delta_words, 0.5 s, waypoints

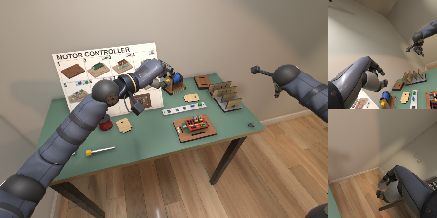R 504 439 532, 29 95 13, 66 -30 69, 12, tips 15 28 124, 15 66 125, 6 44 74, -10 40 66, -21 39 60. L 21 316 452, 58 65 50, -49 76 -42, 5, tips 15 -32 124, 15 -62 126, 6 -44 74, -10 -40 66, -21 -39 60. Base. Head -14 46. Camera 558, 0 71 70, 100 0 0

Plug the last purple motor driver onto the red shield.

R left 17 down 18 near 67 tipnear 36 ccw 21 tipleft 9 close 1t500500500i500500500m500500500r500499500l500500500 L right 0 open 1t500500500i500500500m500501500r500500500l500500500 B500500500
